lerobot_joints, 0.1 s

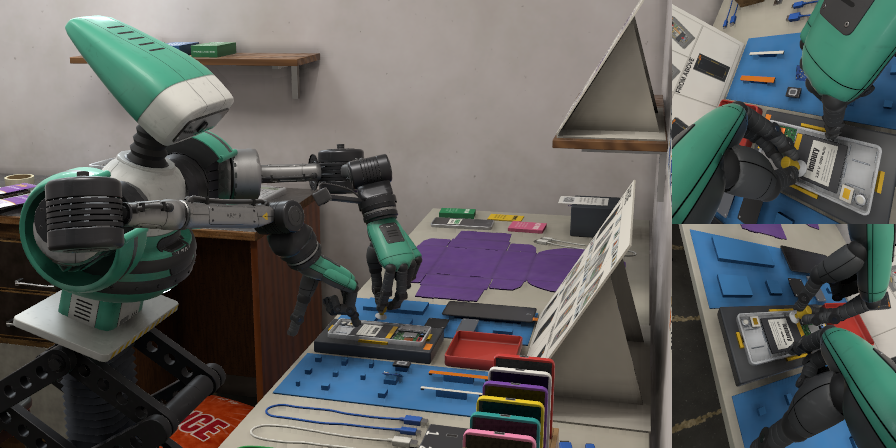R joints 141 56 -121 129 92 -45 29, 450 -79 58, -10 1 -100, 71 71 -6, 71, tips 15 -12 123, 15 104 124, 7 43 74, -10 40 66, -21 39 59. L joints 103 34 -77 104 79 -77 26, 524 10 74, -14 12 -98, -70 69 18, 3, tips 15 -37 124, 24 -55 126, 5 -55 125, -10 -43 56, -22 -42 51. Torso joints 129. Base. Camera 907 -1483 614, -29 92 -25, 96 29 -2
{"right_j1.pos": 141.4, "right_j2.pos": 55.7, "right_j3.pos": -121.1, "right_j4.pos": 129.2, "right_j5.pos": 92.0, "right_j6.pos": -45.4, "right_j7.pos": 29.2, "right_grip.pos": 74, "right_thumb_x.pos": 15.4, "right_thumb_y.pos": -12.3, "right_thumb_z.pos": 123.0, "right_index_x.pos": 15.4, "right_index_y.pos": 104.3, "right_index_z.pos": 124.2, "right_middle_x.pos": 6.7, "right_middle_y.pos": 43.2, "right_middle_z.pos": 74.1, "right_ring_x.pos": -10.0, "right_ring_y.pos": 40.0, "right_ring_z.pos": 66.3, "right_little_x.pos": -21.1, "right_little_y.pos": 39.2, "right_little_z.pos": 59.3, "left_j1.pos": 103.4, "left_j2.pos": 34.4, "left_j3.pos": -77.5, "left_j4.pos": 104.3, "left_j5.pos": 79.4, "left_j6.pos": -76.6, "left_j7.pos": 25.6, "left_grip.pos": 3, "left_thumb_x.pos": 14.9, "left_thumb_y.pos": -37.3, "left_thumb_z.pos": 124.4, "left_index_x.pos": 23.9, "left_index_y.pos": -55.4, "left_index_z.pos": 125.9, "left_middle_x.pos": 5.0, "left_middle_y.pos": -55.3, "left_middle_z.pos": 124.9, "left_ring_x.pos": -10.1, "left_ring_y.pos": -42.8, "left_ring_z.pos": 56.4, "left_little_x.pos": -22.1, "left_little_y.pos": -42.0, "left_little_z.pos": 51.0, "t1.pos": 129.4, "forward.pos": 0.0, "left.pos": 0.0, "turn_left.pos": 0.0}

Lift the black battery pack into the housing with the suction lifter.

{"right_j1.pos": 141.4, "right_j2.pos": 55.5, "right_j3.pos": -121.1, "right_j4.pos": 129.1, "right_j5.pos": 92.1, "right_j6.pos": -45.5, "right_j7.pos": 29.2, "right_grip.pos": 73, "right_thumb_x.pos": 15.4, "right_thumb_y.pos": -10.8, "right_thumb_z.pos": 123.6, "right_index_x.pos": 15.4, "right_index_y.pos": 103.6, "right_index_z.pos": 124.6, "right_middle_x.pos": 6.7, "right_middle_y.pos": 43.2, "right_middle_z.pos": 74.2, "right_ring_x.pos": -10.0, "right_ring_y.pos": 40.1, "right_ring_z.pos": 66.4, "right_little_x.pos": -21.6, "right_little_y.pos": 39.5, "right_little_z.pos": 58.5, "left_j1.pos": 103.3, "left_j2.pos": 35.2, "left_j3.pos": -77.1, "left_j4.pos": 104.7, "left_j5.pos": 79.7, "left_j6.pos": -76.5, "left_j7.pos": 24.9, "left_grip.pos": 0, "left_thumb_x.pos": 16.4, "left_thumb_y.pos": -55.0, "left_thumb_z.pos": 117.9, "left_index_x.pos": 21.4, "left_index_y.pos": -45.0, "left_index_z.pos": 121.9, "left_middle_x.pos": 5.5, "left_middle_y.pos": -46.7, "left_middle_z.pos": 120.8, "left_ring_x.pos": -10.3, "left_ring_y.pos": -43.2, "left_ring_z.pos": 56.6, "left_little_x.pos": -21.7, "left_little_y.pos": -42.1, "left_little_z.pos": 51.0, "t1.pos": 129.4, "forward.pos": -0.1, "left.pos": 0.0, "turn_left.pos": 0.0}
